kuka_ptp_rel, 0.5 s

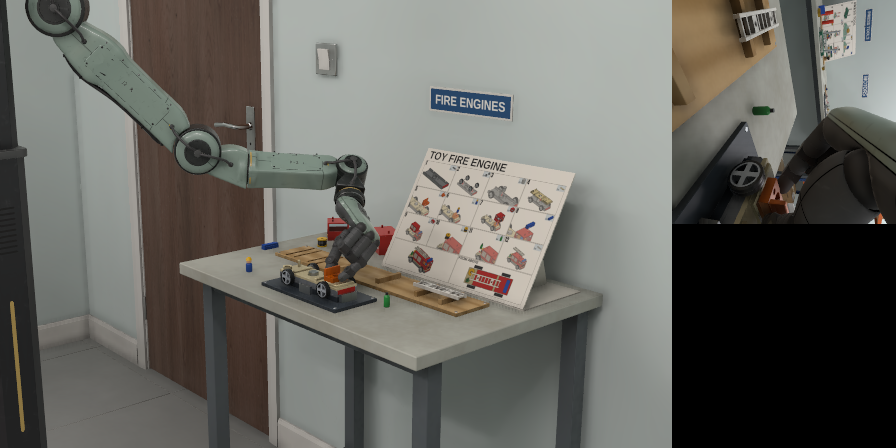R joints 32 37 49 -57 -96 42, 446 -460 61, -71 -4 -70, 0 -100 5, 13, tips 19 32 148, 21 75 150, 8 54 76, -13 51 67. Torso joints 683. Base. Camera -820 -1955 648, 63 74 -24, 76 -65 0

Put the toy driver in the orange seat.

PTP_REL {A1 0.00, A2 0.00, A3 0.05, A4 0.00, A5 -0.02, A6 -0.03}
GRIP(25.1)
SET_thumb({thumb_x -0.1, thumb_y -8.5, thumb_z 0.6})
SET_index({index_x -1.2, index_y 11.3, index_z -0.3})
SET_middle({middle_x 0.0, middle_y 0.2, middle_z 5.7})
SET_ring({ring_x 0.0, ring_y -0.3, ring_z 6.2})
